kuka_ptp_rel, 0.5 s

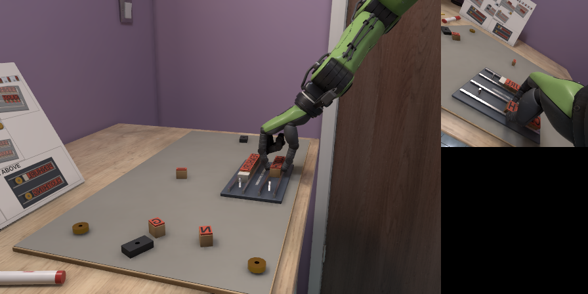R joints -40 53 113 -55 95, 291 -435 44, 8 6 -99, 62 -79 0, 13, tips 16 27 124, 15 64 126, 7 45 62, -10 43 56. Torso joints 889. Base. Camera 838 127 320, -55 -78 -29, -82 57 0

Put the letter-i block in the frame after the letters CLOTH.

PTP_REL {A1 0.08, A2 -0.07, A3 0.03, A4 -0.09, A5 -0.11}
GRIP(18.4)
SET_thumb({thumb_x -1.0, thumb_y -3.4, thumb_z 0.2})
SET_index({index_x 0.1, index_y 5.3, index_z 0.2})
SET_middle({middle_x -1.0, middle_y -1.4, middle_z 9.0})
SET_ring({ring_x 0.0, ring_y -1.1, ring_z 5.0})
